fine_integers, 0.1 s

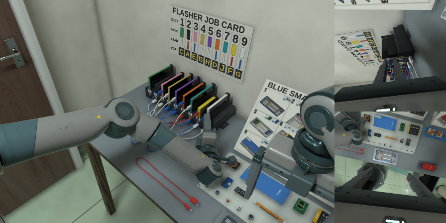R 490 -326 287, 0 0 -100, 0 -100 0, 128. L 830 47 91, 83 56 0, 0 0 -100, 21. Base. Camera 157 -312 756, 59 50 -64, 64 -77 -1
48978,-32598,28716,-31399,-3,30,12800,82971,4653,9087,-14345,7584,-7605,2074,0,0,0

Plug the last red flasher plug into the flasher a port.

48990,-32600,28704,-31407,-3,54,12800,82503,4318,9160,-14367,7572,-7596,2674,0,0,0
